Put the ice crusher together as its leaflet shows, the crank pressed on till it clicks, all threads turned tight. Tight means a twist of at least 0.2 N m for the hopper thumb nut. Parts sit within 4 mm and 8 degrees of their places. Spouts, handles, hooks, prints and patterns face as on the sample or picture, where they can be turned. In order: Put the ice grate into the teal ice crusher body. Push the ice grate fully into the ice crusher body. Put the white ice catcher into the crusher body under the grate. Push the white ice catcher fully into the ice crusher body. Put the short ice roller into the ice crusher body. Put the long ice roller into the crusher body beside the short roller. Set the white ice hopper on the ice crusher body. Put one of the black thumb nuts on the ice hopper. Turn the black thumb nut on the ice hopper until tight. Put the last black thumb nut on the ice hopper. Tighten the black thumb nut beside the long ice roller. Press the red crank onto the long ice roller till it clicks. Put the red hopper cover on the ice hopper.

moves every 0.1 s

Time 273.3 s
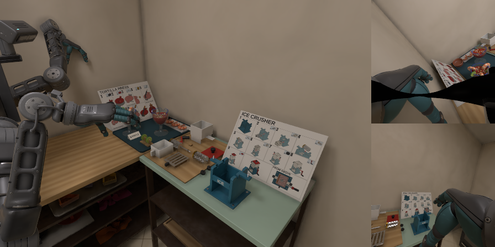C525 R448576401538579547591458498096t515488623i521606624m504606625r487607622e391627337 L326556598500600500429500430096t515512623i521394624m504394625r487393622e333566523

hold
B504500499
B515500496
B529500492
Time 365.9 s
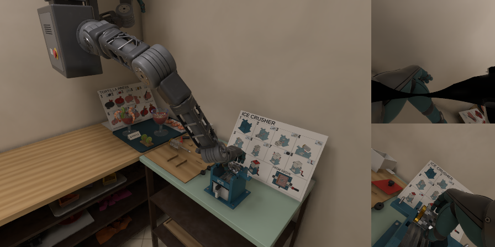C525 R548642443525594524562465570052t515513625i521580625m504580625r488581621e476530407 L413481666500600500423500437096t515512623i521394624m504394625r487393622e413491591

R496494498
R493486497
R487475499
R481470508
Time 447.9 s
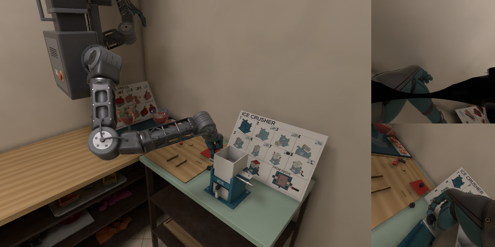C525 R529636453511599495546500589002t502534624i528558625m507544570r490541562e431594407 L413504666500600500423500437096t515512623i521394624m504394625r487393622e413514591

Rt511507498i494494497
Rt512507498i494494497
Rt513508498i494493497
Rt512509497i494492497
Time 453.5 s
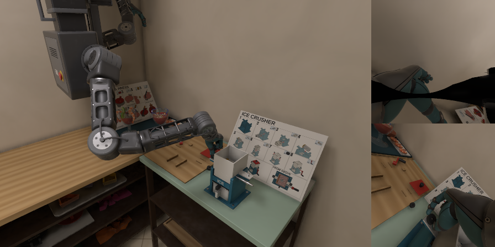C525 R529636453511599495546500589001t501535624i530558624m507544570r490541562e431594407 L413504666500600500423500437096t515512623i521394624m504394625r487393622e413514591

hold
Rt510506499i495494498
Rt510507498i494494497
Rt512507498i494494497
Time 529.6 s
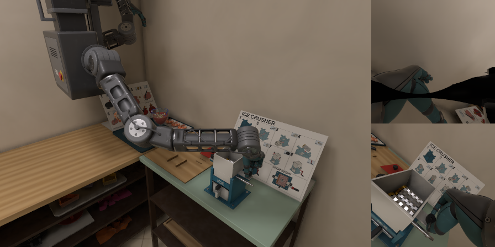C525 R560636422499600500561501579013t514527625i515567625m507544570r490541562e461586413 L413504666500600500423500437096t515512623i521394624m504394625r487393622e413514591

Rt497498500i504503500
Rt491501500i510500500
R500500500t486505500i514495500
Rt486507499i512493499
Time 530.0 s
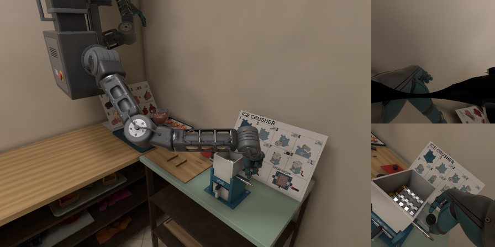C525 R560636422499600500561501579012t503528625i528566626m507544570r490541562e461586413 L413504666500600500423500437096t515512623i521394624m504394625r487393622e413514591

Rt494508499i506492499
Rt502510499i498491498
Rt509512499i494489498
Rt510508500i494491498
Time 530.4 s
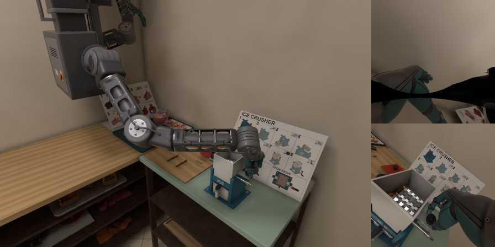C525 R560636422499600500561501579001t501536624i529559624m507544570r490541562e461586413 L413504666500600500423500437096t515512623i521394624m504394625r487393622e413514591

Rt510507500i495493498
Rt510506499
Rt510507498i495493497
Rt511508498i494493497
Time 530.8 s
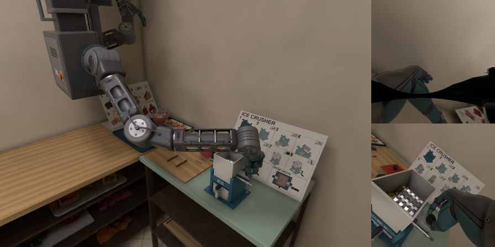C525 R560636422499600500561501579004t505533625i526561625m507544570r490541562e461586413 L413504666500600500423500437096t515512623i521394624m504394625r487393622e413514591

Rt511508498i493493497
Rt511509497i494492497
Rt511511497i495491497
Rt509512496i496490497
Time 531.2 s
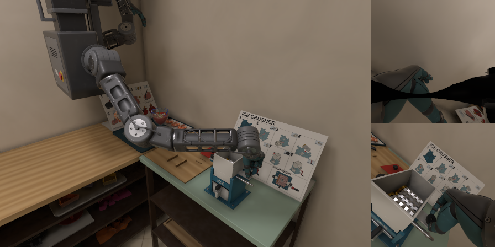C525 R560636422499600500561501579009t512530625i518564625m507544570r490541562e461586413 L413504666500600500423500437096t515512623i521394624m504394625r487393622e413514591

Rt504500500i496501500
Rt502498500i498503500
Rt501496500i500505500
Rt499497499i502504499
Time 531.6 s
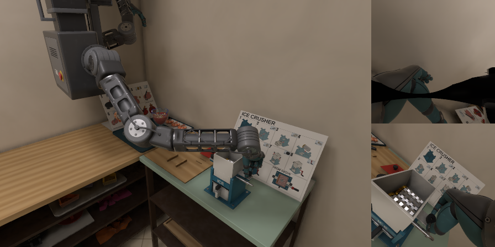C525 R560636422499600500561501579014t514526625i515568625m507544570r490541562e461586413 L413504666500600500423500437096t515512623i521394624m504394625r487393622e413514591

Rt493499499i507502499
Rt487503500i512497500
Rt486507500i514494500
Rt491508500i509492500
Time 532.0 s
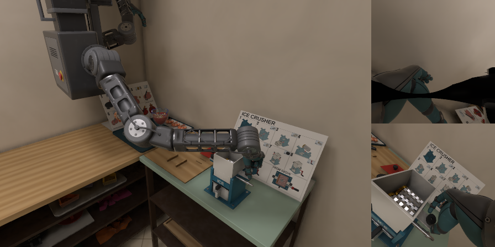C525 R560636422499600500561501579010t501529625i529565625m507544570r490541562e461586413 L413504666500600500423500437096t515512623i521394624m504394625r487393622e413514591

Rt499510499i502491499
Rt506511499i495489498
Rt509512499i493489497
Rt510507500i495493498
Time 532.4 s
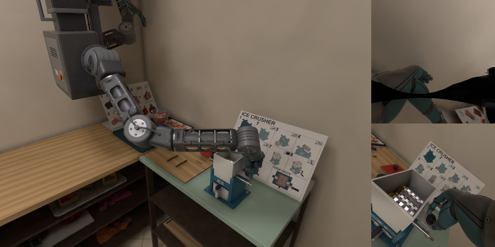C525 R560636422499600500561501579000t501536625i528559625m507544570r490541562e461586413 L413504666500600500423500437096t515512623i521394624m504394625r487393622e413514591

hold
Rt511506499i496494498
Rt511507498i494493497
Rt512507498i494493497
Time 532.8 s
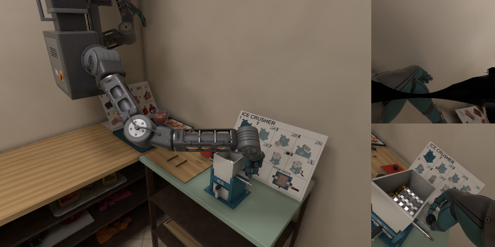C525 R560636422499600500561501579005t505533625i524561625m507544570r490541562e461586413 L413504666500600500423500437096t515512623i521394624m504394625r487393622e413514591

Rt512508497i494492497
Rt511510497i494492497
Rt511511497i495491497
hold
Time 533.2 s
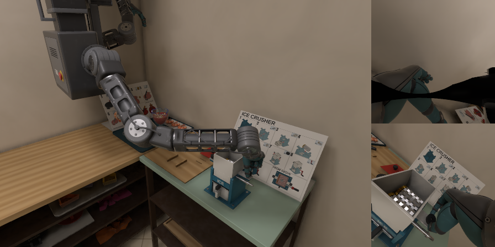C525 R560636422499600500561501579010t512529625i517564625m507544570r490541562e461586413 L413504666500600500423500437096t515512623i521394624m504394625r487393622e413514591

Rt504499500i498502500
Rt502497499i499505500
Rt501496499
Rt495498500i504503500
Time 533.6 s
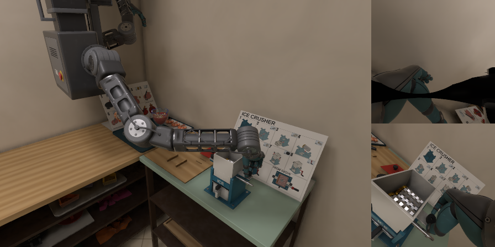C525 R560636422499600500561501579014t515526625i516568625m507544570r490541562e461586413 L413504666500600500423500437096t515512623i521394624m504394625r487393622e413514591

Rt489501500i510499500
Rt485506500i514495500
Rt488508500i512493500
Rt496509500i505492499
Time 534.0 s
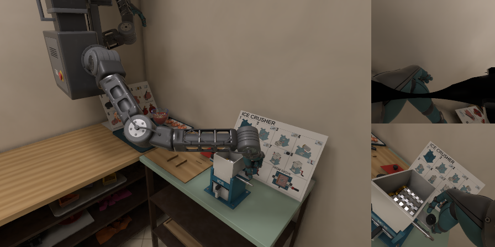C525 R560636422499600500561501579008t499531625i531564626m507544570r490541562e461586413 L413504666500600500423500437096t515512623i521394624m504394625r487393622e413514591

Rt504511499i497490498
Rt509512499i493488497
Rt510507500i494492498
hold
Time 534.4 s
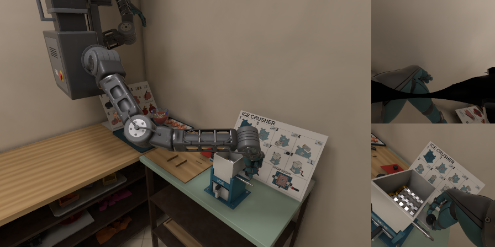C525 R560636422499600500561501579001t502535625i527559625m507544570r490541562e461586413 L413504666500600500423500437096t515512623i521394624m504394625r487393622e413514591

Rt511507499i496493497
Rt511507498i495493497
Rt511507498i494493497
Rt512508497i494493497
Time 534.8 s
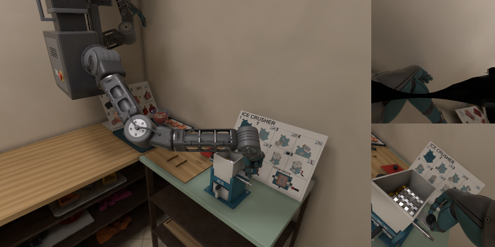C525 R560636422499600500561501579006t505531625i523562625m507544570r490541562e461586413 L413504666500600500423500437096t515512623i521394624m504394625r487393622e413514591

Rt512510497i494492497
Rt512511497i495491497
Ri496490497
Rt505501499i497501499
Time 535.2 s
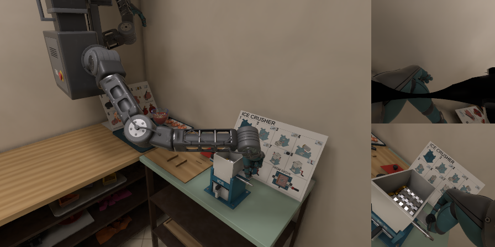C525 R560636422499600500561500579011t513529625i516565625m507544570r490541562e461586413 L413504666500600500423500437096t515512623i521394624m504394625r487393622e413514591

Rt503498499i499504499
Rt502497499i500505499
Rt499498500i503503500
Rt491500500i508500501
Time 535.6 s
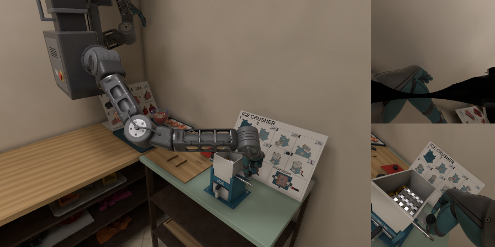C525 R560636422499600500561501579016t514525625i517569625m507544570r490541562e461586413 L413504666500600500423500437096t515512623i521394624m504394625r487393622e413514591

R500501500t486504500i513496500
Rt486508500i513493500
Rt492509500i507492500
Rt501510499i500491499
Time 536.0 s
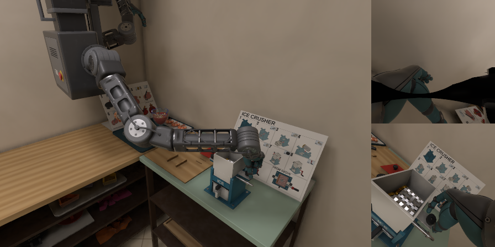C525 R560637422499600500561501579005t498533625i531562625m507544570r490541562e461586413 L413504666500600500423500437096t515512623i521394624m504394625r487393622e413514591

Rt508512499i495489498
Rt510511499i494489497
Rt511507500i495492498
Ri495492497
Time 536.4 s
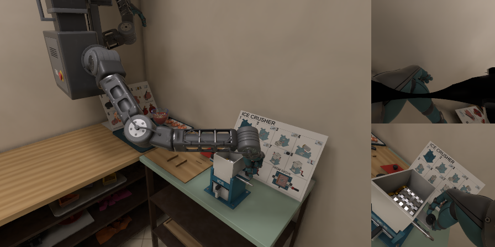C525 R560636422499600500561501579002t501535625i528560626m507544570r490541562e461586413 L413504666500600500423500437096t515512623i521394624m504394625r487393622e413514591

Rt511507499i494493497
Rt512507498
Rt513508497i494492496
Rt513509497i494492496
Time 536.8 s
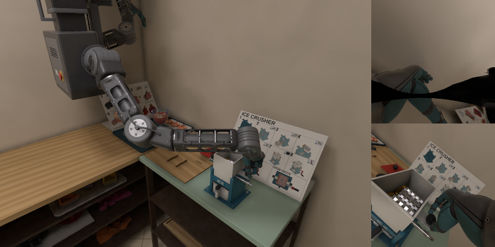C525 R560637422499600500561501579007t506531625i523563625m507544570r490541562e461586413 L413504666500600500423500437096t515512623i521394624m504394625r487393622e413514591

Rt512510497i494491496
Rt511511497i495490497
hold
Rt503499500i498502500
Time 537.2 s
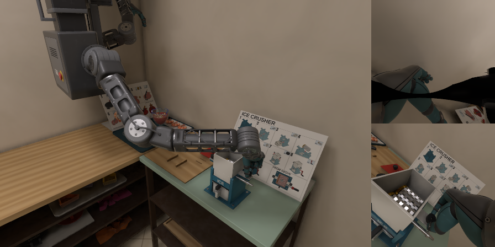C525 R560637422499600500561501579010t514530625i515565625m507544570r490541562e461586413 L413504666500600500423500437096t515512623i521394624m504394625r487393622e413514591

Rt502496500i500504500
Rt499496500i501504500
Rt494498500i506502500
Rt488502500i511498500
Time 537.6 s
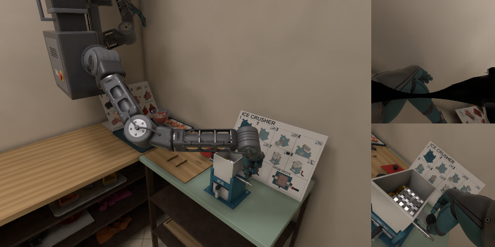C525 R560637422499600500561501579016t511525625i519569625m507544570r490541562e461586413 L413504666500600500423500437096t515512623i521394624m504394625r487393622e413514591

Rt486506500i514494500
Rt490508500i510493500
Rt497509499i503492499
Rt505511499i496490498
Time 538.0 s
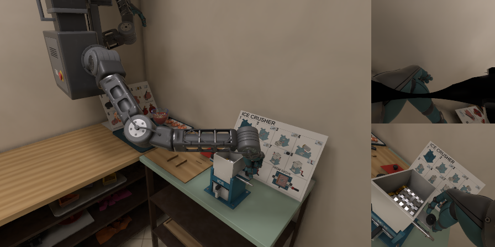C525 R560637422499600500561501579005t499533625i531562625m507544570r490541562e461586413 L413504666500600500423500437096t515512623i521394624m504394625r487393622e413514591

Rt509512498i494488497
Rt510507500i495492498
hold
Rt511506499i495493497
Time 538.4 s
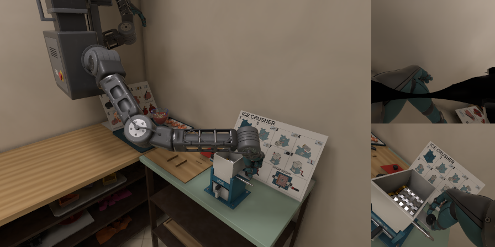C525 R560636422499600500561500579002t502534625i527559625m507544570r490541562e461586413 L413504666500600500423500437096t515512623i521394624m504394625r487393622e413514591

Rt511507498i495493497
Rt512507498i494493497
Rt512508497i494493497
Rt512510497i494492497
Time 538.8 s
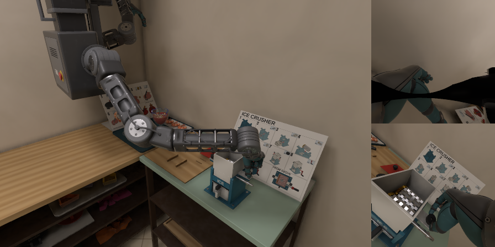C525 R560637422499600500561500579007t507531625i522562625m507544570r490541562e461586413 L413504666500600500423500437096t515512623i521394624m504394625r487393622e413514591

Ri495491497
Rt509512497i496490497
Rt504500500i497502500
Rt503497500i499505500
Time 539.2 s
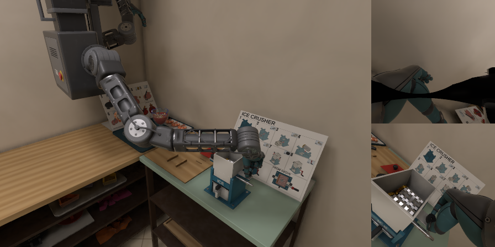C525 R560637422499600500561501579011t514528625i515565625m507544570r490541562e461586413 L413504666500600500423500437096t515512623i521394624m504394625r487393622e413514591

Rt501496499
Rt497497499i504503499
Rt490500500i509500500
Rt486505500i514496500
